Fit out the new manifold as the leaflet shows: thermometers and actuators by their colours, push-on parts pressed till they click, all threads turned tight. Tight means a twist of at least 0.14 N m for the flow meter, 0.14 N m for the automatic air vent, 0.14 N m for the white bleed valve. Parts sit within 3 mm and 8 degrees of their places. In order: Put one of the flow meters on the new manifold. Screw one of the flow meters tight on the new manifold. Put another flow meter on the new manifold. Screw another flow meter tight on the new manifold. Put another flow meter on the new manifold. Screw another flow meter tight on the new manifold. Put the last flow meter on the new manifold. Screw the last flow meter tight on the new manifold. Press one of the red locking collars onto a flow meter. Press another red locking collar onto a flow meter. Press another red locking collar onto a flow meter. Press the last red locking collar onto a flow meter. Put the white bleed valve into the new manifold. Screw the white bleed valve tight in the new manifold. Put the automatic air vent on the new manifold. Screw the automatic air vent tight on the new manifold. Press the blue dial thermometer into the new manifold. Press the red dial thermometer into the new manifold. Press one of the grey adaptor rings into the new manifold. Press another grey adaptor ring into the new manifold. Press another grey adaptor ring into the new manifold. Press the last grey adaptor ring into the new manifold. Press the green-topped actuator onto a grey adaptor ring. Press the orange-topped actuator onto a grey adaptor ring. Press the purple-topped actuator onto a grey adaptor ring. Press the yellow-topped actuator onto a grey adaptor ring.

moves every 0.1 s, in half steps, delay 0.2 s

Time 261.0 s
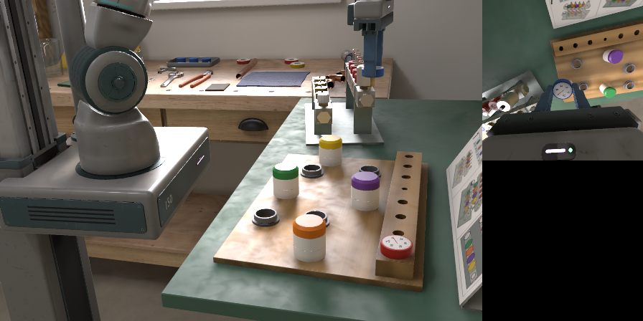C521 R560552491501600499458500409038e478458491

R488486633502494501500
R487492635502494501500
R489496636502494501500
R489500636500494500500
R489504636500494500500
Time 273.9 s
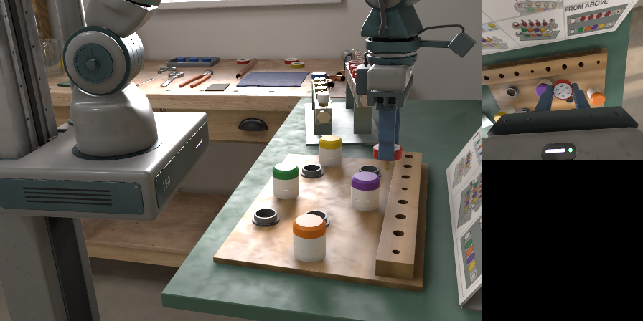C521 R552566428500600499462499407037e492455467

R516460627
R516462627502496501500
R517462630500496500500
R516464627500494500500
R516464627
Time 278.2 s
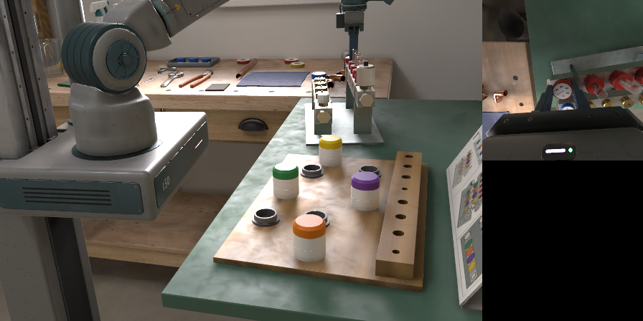C521 R573568592501600501482501402037e505504536

hold
hold
R501524498
R499514497
R499506497
R499498497
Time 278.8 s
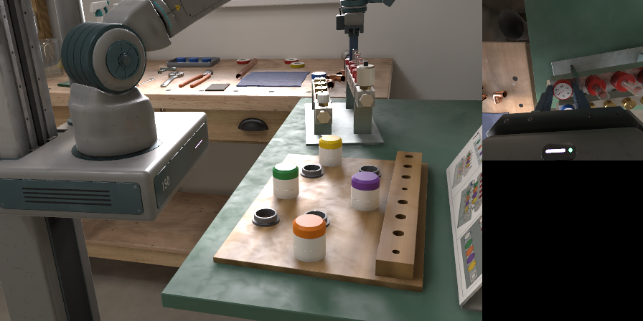C521 R573569592501600500482501402037e505504536

R499496497
hold
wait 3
R498496499499500502514
hold
hold
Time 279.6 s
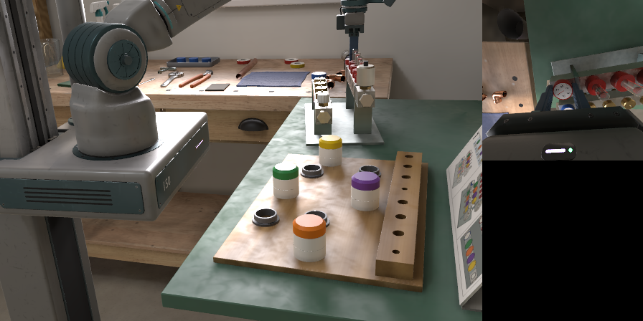C521 R573569592500600500482500402037e505504536

hold
hold
R501500498
hold
hold
hold
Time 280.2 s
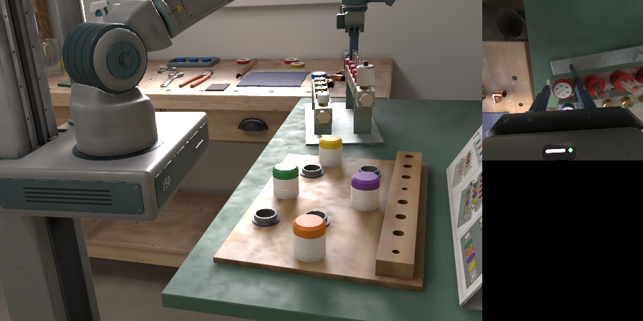C521 R573568592500600500482500402051e506505536

R500482500
R498462499
R497438492
R494426483
R486434460
R476454437
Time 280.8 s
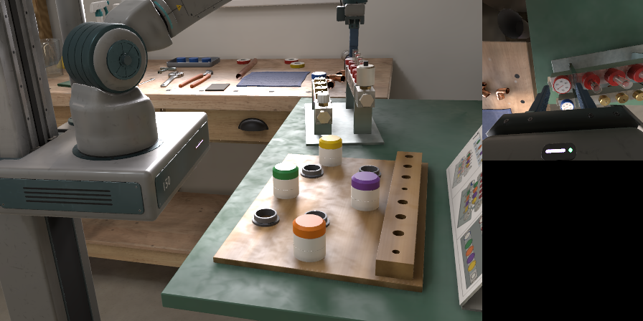C521 R573559591500600500482500402051e505500534

R466464418
R460468400
R457474382498500499497
R452482371498498499500e437402432
R451490369e439416432
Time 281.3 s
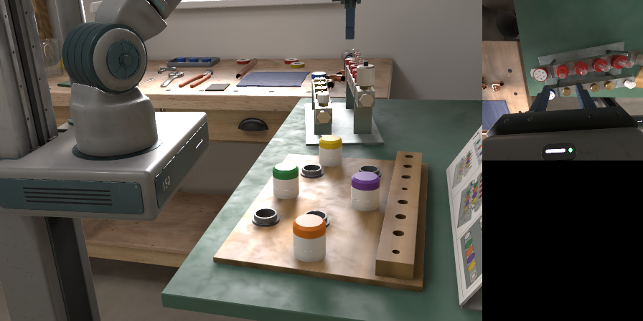C521 R565548572500600500482500402051e492471521

R450500370
R451504369
R451510369
R453514369
R454522372
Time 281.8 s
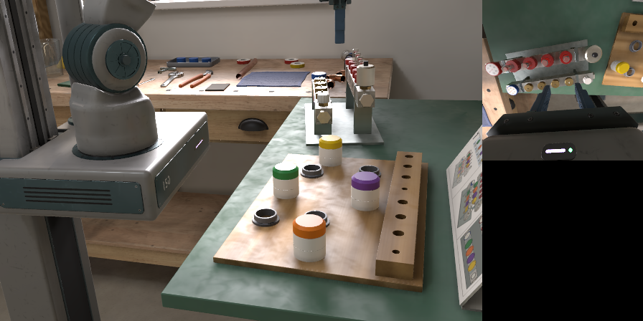C521 R553547538500600500483500402048e478453502

R453530374500498500500
R455538376
R456546379
R458558384497500501500
R459570391
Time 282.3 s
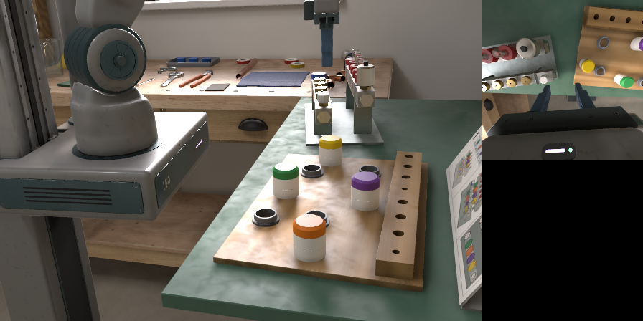C521 R541555505501600500483501401048e470446487

R464586402
R471600415500498500500
R480608438
R487606458
R491582479
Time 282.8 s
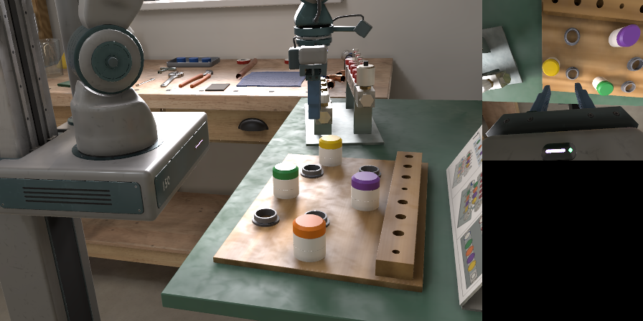C521 R532576479500600500485500401048e480449484

R497552492
R498522499
R500506500
hold
hold
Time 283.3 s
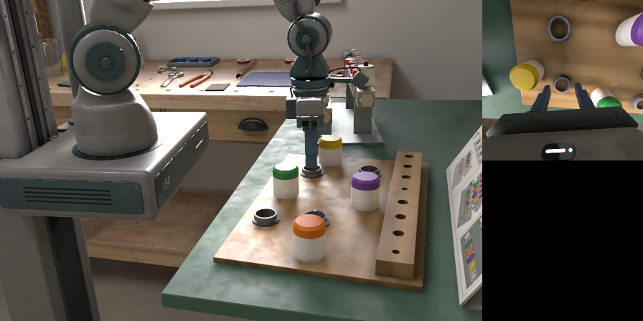C521 R530591475500600500485500401048e490454483

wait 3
R500510500
R502518501
R502522501
R502520501
R498514499
hold
